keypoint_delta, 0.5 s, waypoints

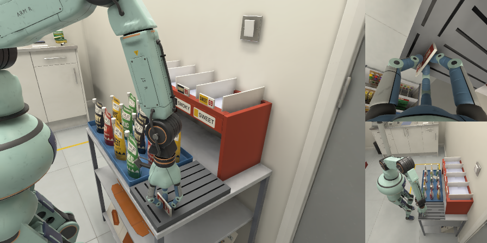R -42 525 517, 0 100 0, 82 0 57, 16, tips 0 -16 146, 14 8 146, -14 8 147. Base. Camera 571, 1 44 90, 100 -2 0

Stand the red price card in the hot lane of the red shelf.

R499499500511500506493500494t500501500i493496500m504498500 B500500500
